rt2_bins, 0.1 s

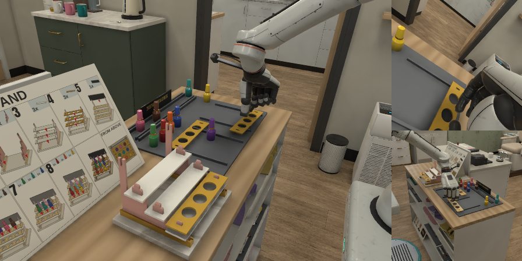R 530 -267 54, 0 2 -100, -8 -100 -2, 7, tips 25 46 154, 25 87 157, 9 62 105, -14 58 93, -30 55 84. Base. Camera 299 673 509, 36 -79 -49, -90 -44 4

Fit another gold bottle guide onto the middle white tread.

0 128 120 122 128 128 128 242 128 128 128 128 128 128 128 128 128 128 128 128 128 128 128 128 128 128
